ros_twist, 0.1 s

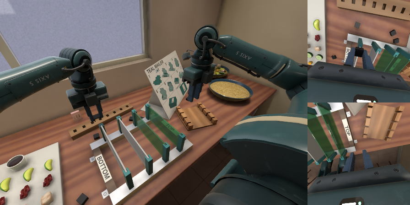R 337 -422 217, -1 1 -100, -1 -100 -1, 24. L 511 -92 170, 1 0 -100, 0 -100 0, 23. Base. Camera 99 -53 492, 65 -48 -59, -60 -80 0

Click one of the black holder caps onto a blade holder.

right_twist: {linear: {x: 0.000, y: 0.000, z: 0.000}, angular: {x: 0.00, y: 0.00, z: 0.00}}
right_gripper: {position: 0.024}
left_twist: {linear: {x: -0.002, y: -0.011, z: -0.020}, angular: {x: -0.03, y: 0.08, z: -0.07}}
left_gripper: {position: 0.000}
cmd_vel: {linear: {x: 0.000, y: 0.000}, angular: {z: 0.00}}
